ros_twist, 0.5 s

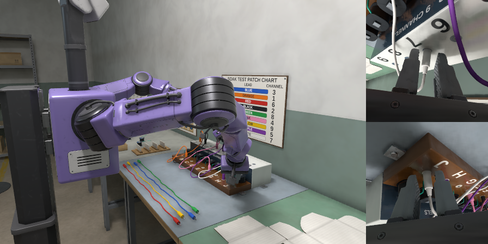R 554 -167 54, 31 49 -81, -84 54 0, 24. L 666 -40 113, 35 -47 -81, 80 60 0, 24. Base. Camera -32 -890 462, 45 87 -20, 89 -46 -1

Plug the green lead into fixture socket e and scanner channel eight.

right_twist: {linear: {x: -0.055, y: -0.022, z: 0.095}, angular: {x: -0.44, y: 0.12, z: 0.14}}
right_gripper: {position: 0.024}
left_twist: {linear: {x: -0.094, y: 0.104, z: 0.085}, angular: {x: 0.44, y: 0.16, z: -0.14}}
left_gripper: {position: 0.024}
cmd_vel: {linear: {x: 0.000, y: 0.000}, angular: {z: 0.000}}
